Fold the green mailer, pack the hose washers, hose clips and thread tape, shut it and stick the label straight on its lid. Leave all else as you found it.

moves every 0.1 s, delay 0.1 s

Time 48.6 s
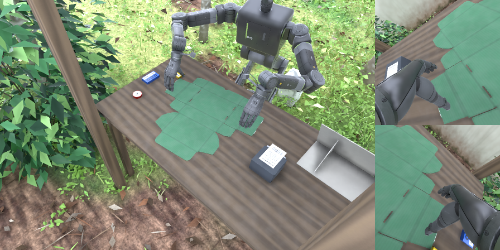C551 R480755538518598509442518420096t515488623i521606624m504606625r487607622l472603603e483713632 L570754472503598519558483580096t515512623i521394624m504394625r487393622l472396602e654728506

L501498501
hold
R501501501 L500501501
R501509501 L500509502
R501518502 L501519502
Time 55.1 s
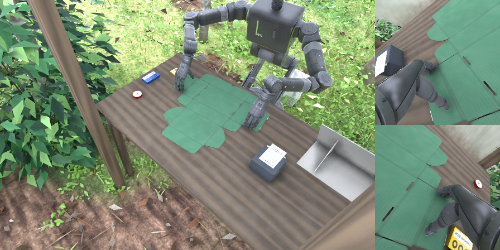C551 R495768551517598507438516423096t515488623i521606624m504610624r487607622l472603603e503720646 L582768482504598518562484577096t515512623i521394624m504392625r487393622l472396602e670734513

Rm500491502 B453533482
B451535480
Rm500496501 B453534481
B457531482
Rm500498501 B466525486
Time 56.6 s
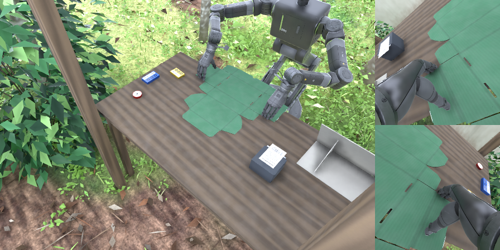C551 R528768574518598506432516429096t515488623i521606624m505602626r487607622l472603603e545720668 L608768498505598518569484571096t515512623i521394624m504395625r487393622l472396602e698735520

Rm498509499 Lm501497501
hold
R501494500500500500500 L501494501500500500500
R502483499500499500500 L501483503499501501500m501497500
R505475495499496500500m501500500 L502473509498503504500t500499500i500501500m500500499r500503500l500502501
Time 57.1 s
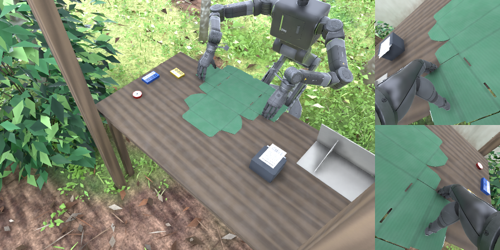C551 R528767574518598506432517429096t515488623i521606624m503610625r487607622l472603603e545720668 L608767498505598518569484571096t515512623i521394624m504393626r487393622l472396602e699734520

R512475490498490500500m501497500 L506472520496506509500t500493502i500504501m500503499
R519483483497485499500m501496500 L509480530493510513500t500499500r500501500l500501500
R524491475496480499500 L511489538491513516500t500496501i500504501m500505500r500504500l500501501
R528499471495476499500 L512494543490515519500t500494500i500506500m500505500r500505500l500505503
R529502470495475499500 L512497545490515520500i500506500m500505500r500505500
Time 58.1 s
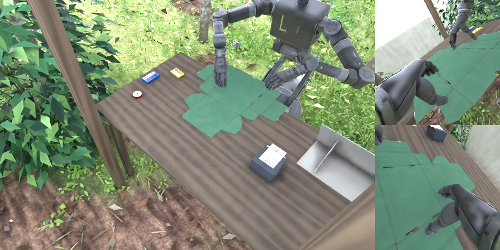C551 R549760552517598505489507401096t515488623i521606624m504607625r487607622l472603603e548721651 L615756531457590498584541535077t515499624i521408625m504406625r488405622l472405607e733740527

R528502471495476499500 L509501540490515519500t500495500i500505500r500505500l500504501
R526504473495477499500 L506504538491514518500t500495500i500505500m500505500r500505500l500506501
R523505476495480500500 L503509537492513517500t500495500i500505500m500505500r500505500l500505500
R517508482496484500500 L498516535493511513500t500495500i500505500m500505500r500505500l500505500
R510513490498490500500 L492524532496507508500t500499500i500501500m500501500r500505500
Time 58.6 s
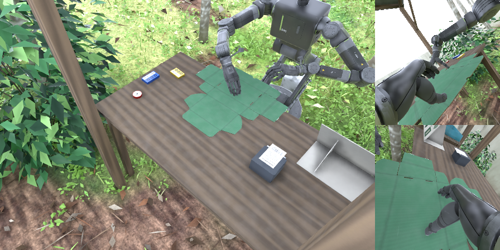C551 R564762535516599503533498406096t515488623i521606624m504607625r487607622l472603603e557725633 L618758553427568500568573502059t515490624i521417625m504416625r488416622l472416609e746747537

R504516496 L486529527498503504500t500493500i500504500m500502500
R501516500499499500500 L483530519t500499500i500502500r500501500
R500511501 L486524512t500496500i500502500
L493513506t500501500m500501500
Lm500501500
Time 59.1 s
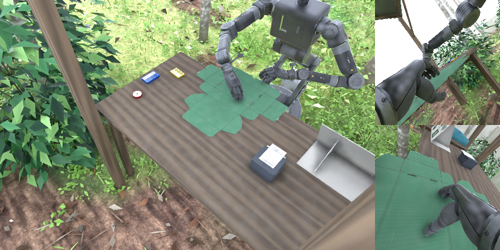C551 R565770533517599503539496408096t515488623i521606624m504607625r487607622l472603603e561728628 L612771564423564502564577497051t515485624i521420625m504419625r488419622l472417609e741764548

hold
Li500499500
hold
hold
R499500502 L499500501
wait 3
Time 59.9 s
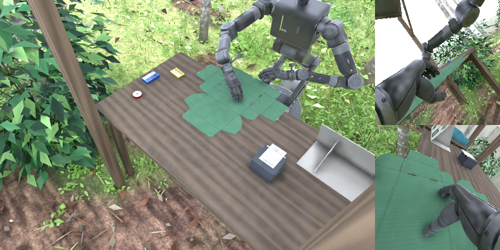C551 R565770533516599503539496408096t515488623i521606624m504607625r487607622l472603603e561729629 L612771564424564502564576498052t515486624i521419625m504419625r488419622l472417609e741765548

R500500501
R500502501
R500505501
R500508502
R500509502m500500501 L500499500
Rt500501500
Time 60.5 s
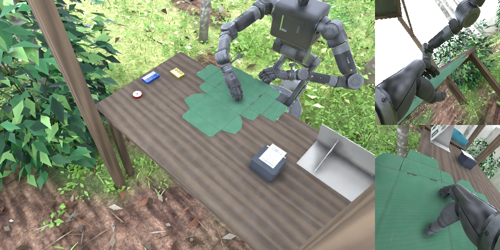C551 R565770533516599502539495408096t515487623i521606624m504606624r487607622l472603603e561729629 L612771564424564502564576497052t515486624i521419625m504419625r488419622l472417609e741765548

hold
hold
Rt500502501m499500501
R501510502
R501512502t500503501 L499499500
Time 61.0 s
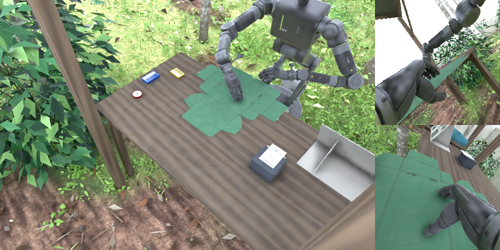C551 R565770533516599502539495408096t515487623i521606624m505606625r487607622l472603603e561729629 L612771564424564502564576497052t515486624i521419625m504419625r488419622l472417609e741765548

R500513502 L492497493
R500514502m499501501 L483494486r500501500
R500515502t500504501 L478486481501498500500i500501500m500501500
L478478481501496500500t500499500i500502500m500502500r500502500l500501500
R500516503 L481469482500493501500t500495500m500501500r500505500l500506500
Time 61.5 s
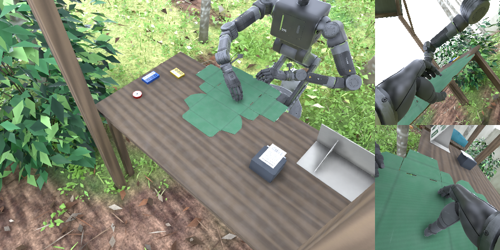C551 R565770533516599501539495408096t515486622i521606624m505605625r487607622l472603603e562729628 L605768558423564501564577499053t516488624i521420625m504420625r488420622l472417609e735764544

Rt500505501m498501501 L484463483500490501500t498488499i500504500m500502500r500505500
Rt500505501 L481465480500489500500t498480498i500506499m500503499
Rt501506502 L476470475500489500500t498480497i500507499
L472482471499492500500t498486499i500502500m500501500
Rt501507502m500499502 L471494469499495501500t497501501i500496501m500499501r500497500l500497500e473497491
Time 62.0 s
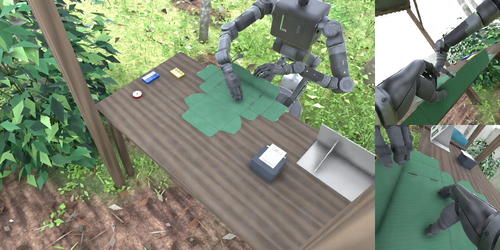C551 R565770533516599502539495408096t515487622i521606624m503607625r487607622l472603603e562729628 L596752548424564489564577511041t518481624i521427625m504423624r488425622l472423609e722765539

L474506471499497501500t496504501
R501517502 L479512476t495504500
R501517502t501505501 L487511485
Rm500498501 L496506493500499499500t494502499i500498500m500499500r500498500l500498500
L508499499500499497500t493503500i500497500m500497500r500497500l500497500
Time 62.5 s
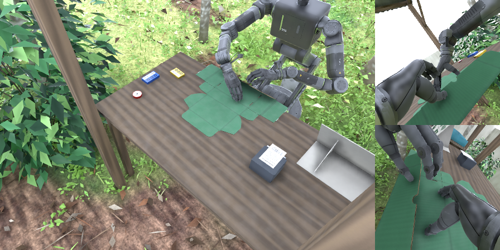C551 R565770533516599501539495408096t515487622i521606624m504607626r487607622l472603603e561729628 L586755538424564486563577512048t518486625i521423626m504422625r488422622l472420609e712764537

L518495501501499494500t493503500m500498500r500498500
Rt500505501 L530495501501499492500t495508500i500494500m500494500r500495500l501495500
Rm499497501 L538498498502498490500t497505499i500498500m500498500r500498500l500498500
L544503492502496490500t498509499i500494500m500494500r500494500l500494500
L545507487502495490500t499505499i500497500m500497500r500497500l500497500
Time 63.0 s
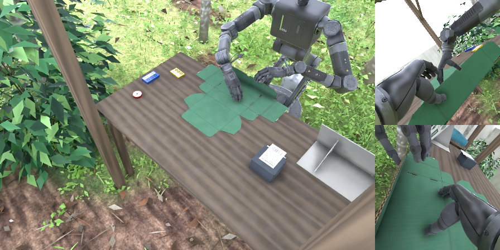C551 R565770533516599501539495408096t516487622i521606624m504608625r487607622l472603603e561729628 L600753537433573485571568516060t512492624i521417626m504417625r488417622l472415609e721757533

L540509485502496491500t501506500i500495500m500495500r500495500l501497500
Rm499496501 L532509485502497493500t503501501l500499500e534471498
L519506490t503498501e521480499
Rt499505501 Le508492500
L500501499500500499500
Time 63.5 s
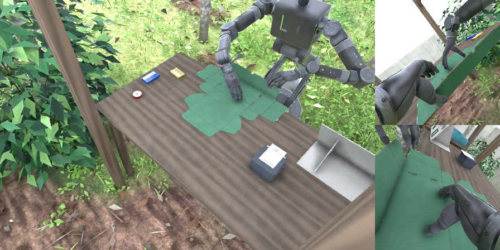C551 R565770533515599502539495408096t515487622i521606624m504608625r487607622l472603603e562729628 L616757531443580483577560522069t514496625i521412626m504412625r488411622l472410609e739745532

Rm500495502 Lt501499500
hold
hold
L491498490501501497500
Rm500495502 L482496480502501495500
Rm500494502 L472494474503501493500
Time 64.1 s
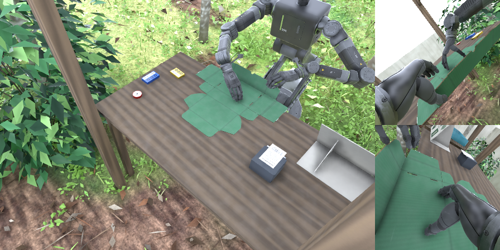C551 R565770533515599502539495408096t515487622i521606624m504607625r487607622l472603603e561729628 L616757531443581483578559522068t515495625i521412626m504412625r488411622l472410609e738744531

L466496476503500491500
L460496484503499489500
L457497497504498487500
Rm500494502 L461497513505497486500t499497500
L469499527505496485500t500496500
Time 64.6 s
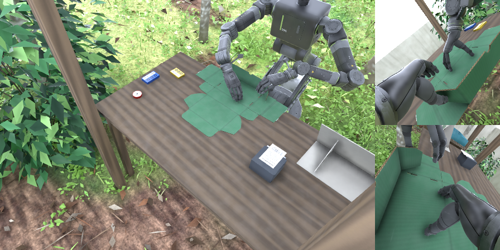C551 R565770533515599501539495408096t515487622i521606624m504607625r487607622l472603603e561729628 L599756521459591489587542525070t515497624i521412626m504412625r488411622l472410609e715742523

Rm500493503 L482502536505494484500t501496500
L493506539505493484500t502496500
Rt498506501 L501510535505493486500
Rm499493502 L505512527504495490500
L504508515502497494500t502500500
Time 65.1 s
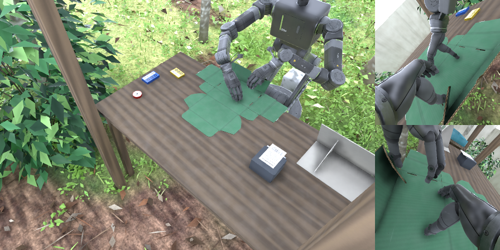C551 R565770533516599501539495408096t516487622i521606624m505607626r487607622l472603603e561729628 L592758538486599494592515537066t514492624i521412626m504412625r488411622l472410609e691741523

L502501504501499498500t502501500
L501489496499502503500t502502500e507493496
Rt497506501 L502477491497505508500t502503500
L505467490496507512500
Rm499492501 L508463490495508514500
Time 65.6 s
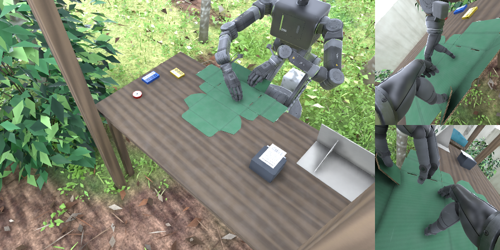C551 R565770533516599501539495408096t516487622i521606624m504607626r487607622l472603603e561729628 L593755540486599494592515536066t516492624i521412626m504412625r488411622l472410609e691739523

L509467486495508515500t500502501
R502516503 L509476479496508515500t499500500i500501500m500501500r500501500l500501500
R503509506501502499500 L508489467497509515500
R504502511499505498500 L507498456497510515500t499498500m500502500r500502500l500501500
R507496517497509498500 L507503449498511515500t499497500i500501500
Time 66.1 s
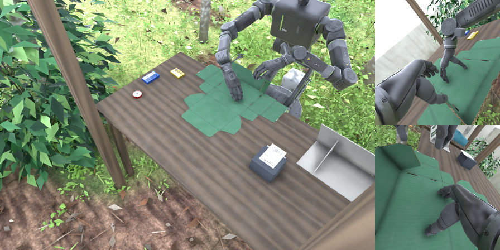C551 R565770533516599501538495407096t513487622i521606624m503607625r487607622l472603603e561729629 L596741530460591491589541520067t516494624i521412626m504412625r488412622l472411609e708737521

R510492523494513497500t504502500 L507505449498511514500t500492500i500504500m500503500r500503500l500502500
R512490525492515497500t504500500m500504499 L505508454498509513500t500498500i500503500
R511490526492515497500t503497500m501506499e483504543 L502512456498507513500t500494500i500503500m500503500r500504500l500503500
R511493523493514497500t502496500m501506499 L498517456499506512500t500499500m500503500l500503500e486531511
R510496521494513498500 L495524456499506512500t500497500m500501500r500503500l500503500e469545516
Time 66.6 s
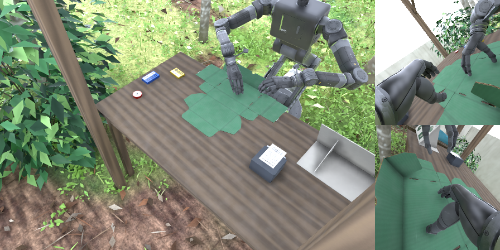C551 R570767543518598488516485402096t514491623i521606624m504603626r487607622l472603603e552733649 L598745505438579498578562504058t515489625i521416626m504416625r488416622l472414609e721738522

R508500517495511498500 L490532459500506511500t500492499i500505499m500503499r500502500
R505505511497507498500 L485533464499505509500t499500500i500500499m500501500
R503508506 L481531472499503507500t500495500i500503500m500503500
R501509503 L480527480499501505500t500504500i500500501m500501500
R501507502500500500500 L486519488
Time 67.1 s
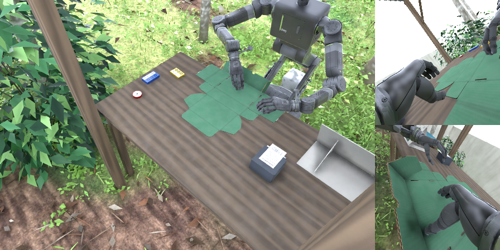C551 R573767549518596478500478403096t516488623i521606624m504606625r487607622l472603603e549735660 L591759485425566504566575498050t515484624i521419625m504419625r488419622l472417609e701755530

L494508495
R501504501t499499500
hold
hold
hold
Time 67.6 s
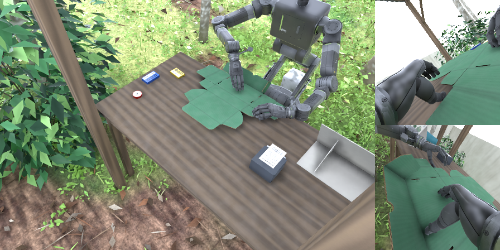C551 R574769550518596478500478403096t515488623i521606624m504606625r487607622l472603603e550736660 L587764482424565504565576497052t515487624i521419626m504420625r488419622l472417609e693755531

hold
Rt500498499 L500499502
hold
hold
Rt500499499 L501499501
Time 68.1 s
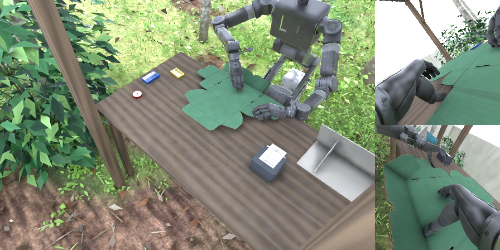C551 R573769550518596478500478402096t516488623i521606624m504606625r487607622l472603603e550736660 L587764482424565504565576497052t515487624i521419626m504420625r488419622l472417609e693755531

hold
hold
Rt499499500 L497499503
L491499505
L485498507
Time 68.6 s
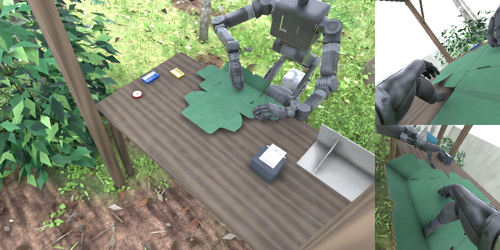C551 R573769549518596478500478402096t516488622i521606624m504606625r487607622l472603603e550736660 L587764482424565504565576497052t515487624i521419626m504420625r488419622l472417609e693755531

Rt499499500 L482498509500500501500
R500502500502500500500 L482499509
R500502499507500500500 L485499508
R499502497512499501500 L490498505
R499502496516499501500 L496498503
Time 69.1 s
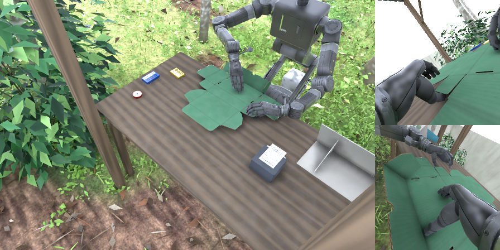C551 R573769549518597483500482402096t516487623i521606624m504606625r487607622l472603603e550735658 L579764486424564504564577497053t515487624i521419626m504420625r488419622l472417609e687755532

R500501495516500500500t498501500 L497493504500501499500
R501501496515500500500 L494485509500502496500
R501502499510499501500t500501500m499501500 L487478515499504492500e496479488
R500505501 L481478519499506488500e490473486
R500506502503500500500 L476480521498507486500e482470489
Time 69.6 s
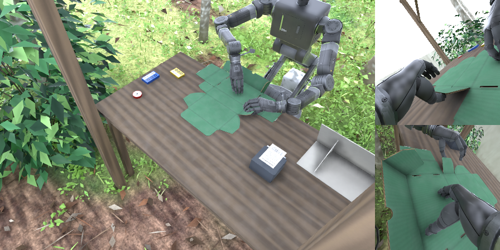C551 R573769548517598506501506400096t514488623i521606624m504605625r487607622l472603603e552729646 L575759489427569506568573495053t514488624i521419626m504420625r488419622l472417609e686751530

Rm499502501 L473487524498506485500t501498501e475471494
L472495524498505485500t502498501
Rm498503501 L473503524498503484500
Rm498503501 L474512523498500485500
L476519521498497486500
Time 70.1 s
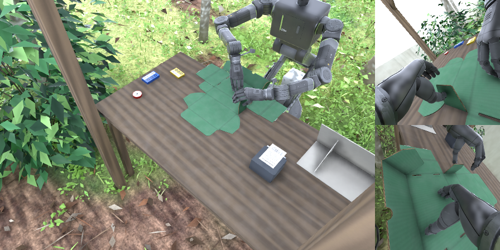C551 R573769548516598506501506400096t515488623i521606624m505605625r487607622l472603603e552729646 L563755501449585509584552485052t515487625i521419626m504420625r488419622l472417609e674737528

L481522516498494488500
Rm498504501 L486520510499493491500
L492515506499494495500t501498499
Rm497504501
hold
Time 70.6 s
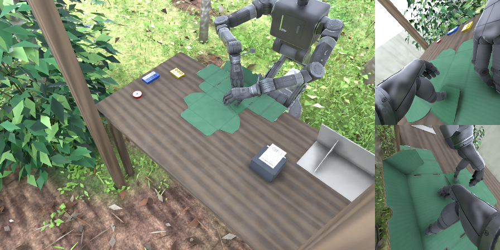C551 R573769548516598505501505400096t515488623i521606624m505605626r487607622l472603603e552729646 L554765508466594503593535492052t515486625i521419626m504420625r488419622l472417609e664733532

hold
Lt501500500
Rm498505499 L500500500
L504491498501501503500
L508479495501501505500t501503500i500497499m500497500r500498500l500497500
Rm497505500 L512464492501499506500e518492487
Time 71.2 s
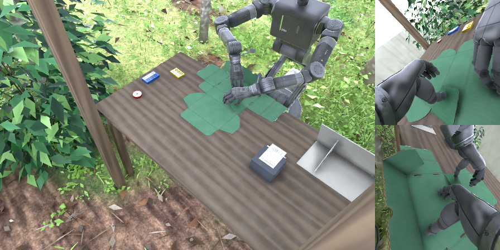C551 R573769548517598505501505400096t515488623i521606624m505605625r487607622l472603603e552729646 L555763507464593503593536492052t515486624i521419626m504420625r488419622l472417609e665734531

R500504501m497506500 L514457494501496505500t501504501i500498500r500498500e521486485
R500492501 L516459503502494500500t500508500i500494500m500494500r500493500l501497500e522484485
R499478502t500502501i500498501m497503500r500498500l499500500 L517470515504493495500t499502500i500498500m500498500r500498500l500499500e519484488
R494464507499502501500t500501501i500499501m500498500r500499500 L518484529506494490500t499506500i500494500m500494500r500494500l500495499
R486460515494503504500t500503501i500497501m502493500r500497500l500499501 L520493541508496487500t500502500i500498500m500498500r500498500l501500500
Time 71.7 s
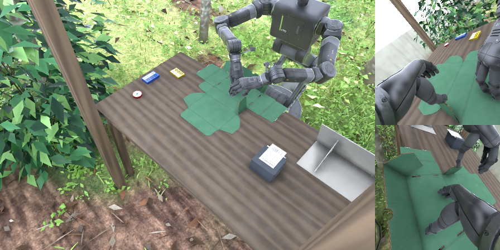C551 R572763548517598507500507400096t515488623i521605624m502610625r487605622l472602603e551727646 L562746509464593504593536502064t515493624i521414625m504414625r488413622l472412609e675728524

R474470526490506506500m502494500 L520503547509498484500t500507500i500493500m500493500r500493500l501495499
R465480532487508508500t500503501i500498500m501497500r500498500l500498501 L519509546509500483500t500502500i500498500m500498500r500498500l500497499
R461488537485508509500t500504501i500500499r500496500e488500559 L518518542507502483500t500507500i500494500m500493500r500493500l499493497
R462491539484508509500t500507502m500498501r500495500l500497501 L518526539505504484500t500510500i500490500m500489500r500490500l499491496
R468495544484509508500t500501500i500505499m500497500r500498500l500501500 L517531533502505485500t500513499i500490500m500486500r500487500l499489495e495504502
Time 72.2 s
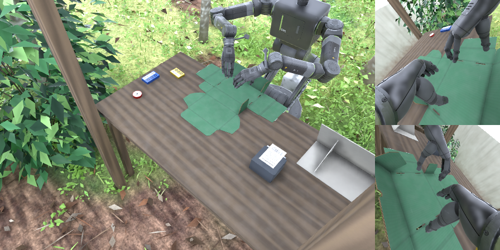C551 R556751562503599485489485402092t515494625i521597627m504604625r488601622l472600605e545723666 L574752531491598516599508506081t515501624i521405626m504406625r488405622l472405607e678724522

R477499549484509506500t500502500i500500499m500492500r500495500l500498501 L514532527501505487500r500491500e495504503
R487506554484508505500t500501499i500495499m500490500r500495500l500495503 L510529518501503492500i500496499l500497498e496507504
R496511553484506504500t500505500m500494500r500495500 L506525510501502496500
R506516544485504503500t500505500i500497498m500495500r500495500l500497501 L503519503
R514520535487503503500i500501499m500495500r500495500l500496501 L502515500500500499500
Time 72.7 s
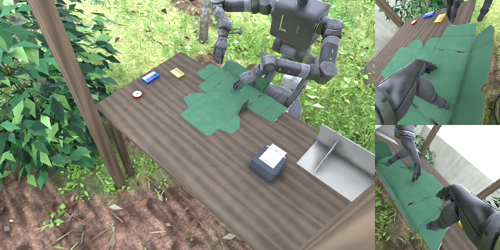C551 R547753587489590457479456413079t515499625i521591626m504593625r488594622l472594608e550724704 L579766542508598517600492500096t515512623i521395625m504394625r487393622l472398604e677728524

R523520520489501502500t500503500i500498500r500496500 L501509499
R530518504491500502500i500496500
R531512488494500501500t500502500
R525503478497500501500t500502500
R517498480t500502500
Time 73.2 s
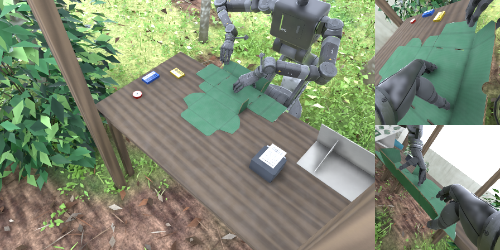C551 R560761591486581444479442422070t515503625i521588626m504589626r488589622l473587610e557730715 L579769542507598517600493500096t515512623i521395624m504394625r487393622l472398604e677730524

R508498489i500499500m500499500
Rt500507500i500495500m500497500 Lm499498501
Rt500499500i500501500m500500499
R501499501t500504500i500498500m500499500
Rt500498500i500503500m500501500 Lm499497501
Rt500499499
Rm500501500 L502505500
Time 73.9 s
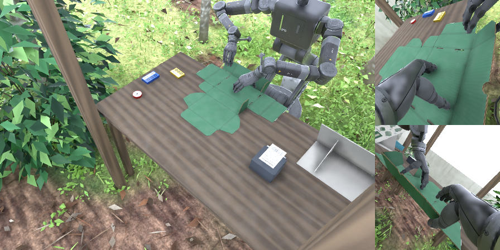C551 R562761587485581443479441422064t515508625i521586626m504587625r488589622l473587610e556735710 L579769542507598517600493500096t515512623i521395624m504395626r487393622l472398604e677730524

L502507500
L502508500m499496500
Lm499496499
hold
Lm498495500
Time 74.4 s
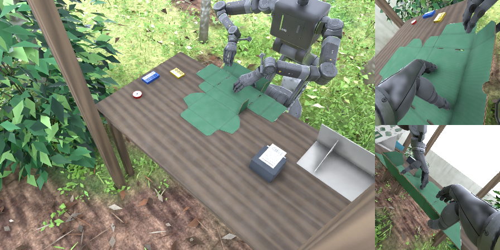C551 R563761587485581443479441422067t515506624i521588626m504588625r488589622l473587610e556735710 L579769542505598517600494501096t515512623i521395624m505395626r487393622l472398604e678730524

L501507500
Lm498495500
hold
L502508500m498494500
R499499499
R494494494502501500500
R486488486504502499500 L501508500m498494500
R480484476506502498500 Lm498494500
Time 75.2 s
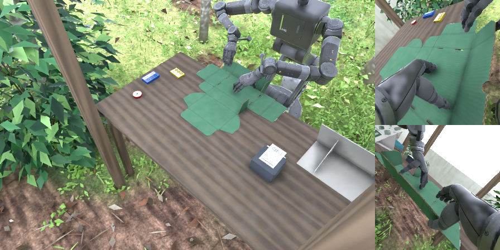C551 R561759585485582445479443421067t515506624i521588626m504588625r488589622l473587610e555735709 L579769542505598517600495500096t515512623i521395624m504394625r487393622l472398604e678730524

R479484468508501497500
R487486462511501497500e483492451 Lm498493500
R499489460512502497500t500502501e486493443
R515493464514503496500t501503501
R527498471515505495500t502504501
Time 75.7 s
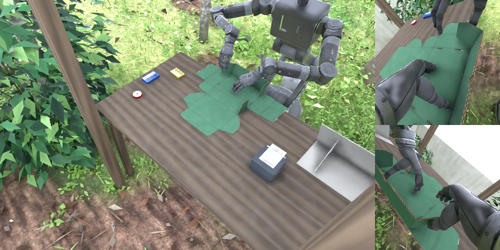C551 R555754569488591461473459413071t514503624i521588626m504588625r488589622l473587610e548732688 L579769542505598517600495500096t515512623i521395624m504393625r487393622l472398604e678730524

R536505482516506495500
R538511492516507495500t502504500
R533516499513506496500t503503500
R526518503510505496500
R516513504506503497500
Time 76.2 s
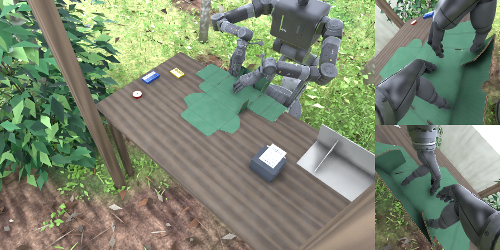C551 R572759563494599486462485409065t514508625i521588626m504588625r488589622l473588610e548732663 L579769541505598517600495500096t515512623i521395624m504393625r487393622l472398604e678730524

Rt502498500 Lm497496500
R500491503498499501500
R497477506493496503500t502497500e494490514
R495465511488494504500t501496500
R495461514485492505500t501497500i500499500r500499500l499503499 Lm497496501
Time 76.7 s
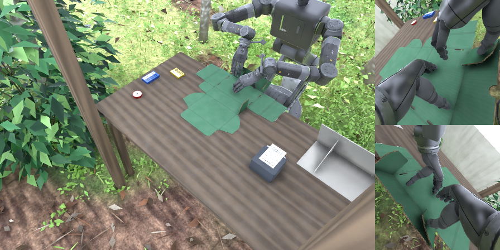C551 R574755565493598484464482408066t516507625i521588626m504588625r488589622l473588610e548731662 L579769542505598517600495500096t515512623i521395624m504393625r487393622l472398604e678730524

R490466514484492505500
R482474511485491504500t499500500m500499500r500498500l499502499
R468486506486491503500t499503500r500499500
R454494501486491502500t498501500r500499500 Lm498497500
R445501499487490502500t499502500r500499500l500502499 L502507500501500500500
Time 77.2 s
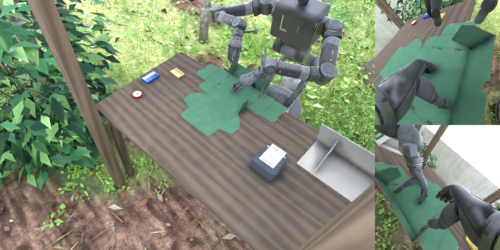C551 R564742570491590457480456412066t516506625i521587626m504587625r488588622l473586610e546728681 L579769542505598517600495500096t515512623i521395624m504393626r487393622l472398604e678731524

R444503498487490502500t500507500i500497500m500498500r500497500l500501499 L504505500500501504500
R452505498488492501500t500503500m500497500e502491517 L504502500500501506500
R463506498490494501500t500505500l499502499 L504498501500500507500
R470505498492496501500t500498500l500499500e500498502 L504495501501500508500
R472507498493496501500t500501500i500498500m500497500r500497500l499504499e502513497 L504495501500500509500m502503500
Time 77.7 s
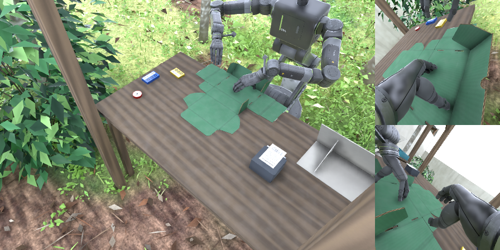C551 R539744568496579439494439421058t515512625i521585626m504585625r488585622l474583611e548725694 L580770542494598517600506500096t515512623i521395624m502390626r487393622l472398604e683733523

R473511496493496501500t500502500i500499500m500499500l499502498e505530490 L504495501500500509500
R472515495492495501500t500509500i500496500m500498500e509542485 L503496502500501508500
R472518494492495501500t500501500i501500500r500498500l499501499e512545479 L503498501500501507500
R470522490492496501500t500504500i500497500m500497500l499499500 L502501500500500506500
R468528484492496501500t500497500m500498500 L502503500500500504500
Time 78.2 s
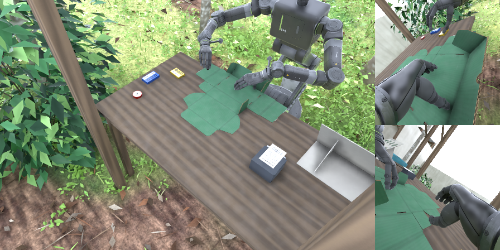C551 R524751566501571429500429429052t515515625i521582626m504582625r488581622l473585609e551740689 L580768542480597517598520498096t515512623i521395624m504393626r487393622l472398604e690737522

R472531480493497500500i500498500 L502504500500500502500
R480527480495499500500
R489516486
hold
R500499500
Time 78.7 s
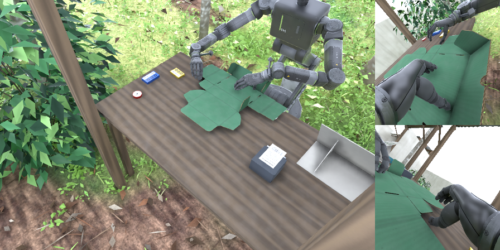C551 R513763557504564423502423436052t515513625i521580626m504581625r488581622l472583610e557753669 L580769542478596517597523499096t516513623i521395624m504393626r487393622l472398604e692738522

hold
hold
R504500495
R507500489
R509500483
